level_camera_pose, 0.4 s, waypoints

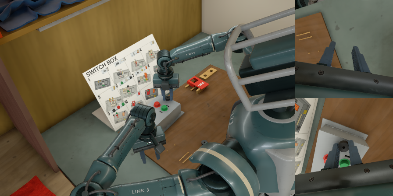R -9 864 1012, 0 100 0, 99 0 -14, 22. L -85 814 639, 0 100 0, -96 0 -28, 39. Base. Camera 957, -8 64 76, 99 12 0
R498716503500600500599500486022 L479703410500600500404500472039 B500500500

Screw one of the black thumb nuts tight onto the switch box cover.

R498716503500600500547500412016 L479704410
